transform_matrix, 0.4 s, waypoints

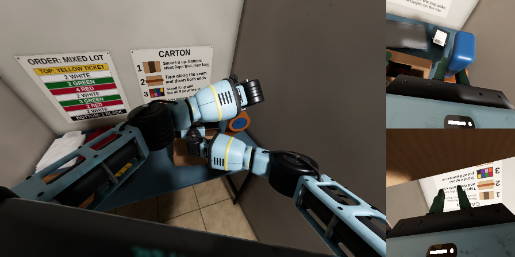R 626 101 213, 95 21 -24, -22 98 0, 30. L 653 -96 332, 77 7 -63, 22 -96 17, 22. Base. Head 9 41. Camera 94 13 650, 74 11 -66, 15 -99 0
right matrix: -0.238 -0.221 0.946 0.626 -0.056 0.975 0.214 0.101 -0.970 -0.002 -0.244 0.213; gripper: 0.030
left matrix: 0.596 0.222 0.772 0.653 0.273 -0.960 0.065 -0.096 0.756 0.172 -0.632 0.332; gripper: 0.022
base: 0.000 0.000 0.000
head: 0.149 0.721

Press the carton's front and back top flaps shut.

right matrix: -0.233 -0.221 0.947 0.626 -0.055 0.975 0.214 0.101 -0.971 -0.002 -0.239 0.203
left matrix: 0.590 0.220 0.777 0.651 0.276 -0.959 0.062 -0.095 0.759 0.178 -0.627 0.324; gripper: 0.000
head: 0.152 0.723
